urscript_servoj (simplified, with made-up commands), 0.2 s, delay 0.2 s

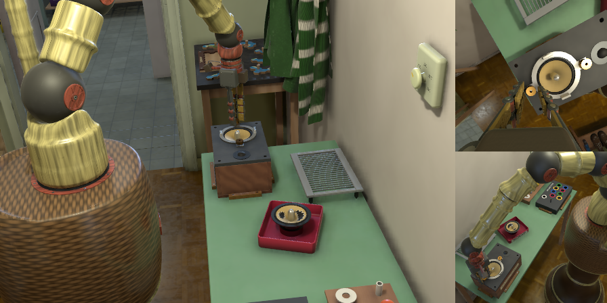R joints -45 40 30 69 0 40 79, 505 480 156, 0 0 -100, -55 -84 0, 31. Torso joints 371. Base. Camera 187 -1089 956, 15 85 -50, 97 -22 -7
servoj([-0.7909, 0.7046, 0.5294, 1.2071, -0.0042, 0.6955, 1.3766])
rq_move(194)
set_torso([0.371])
set_base([0.000, 0.000, 0.0000])

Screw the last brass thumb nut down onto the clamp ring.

servoj([-0.7918, 0.7058, 0.5286, 1.2061, -0.0049, 0.6951, 0.4347])
set_base([0.000, 0.000, 0.0001])
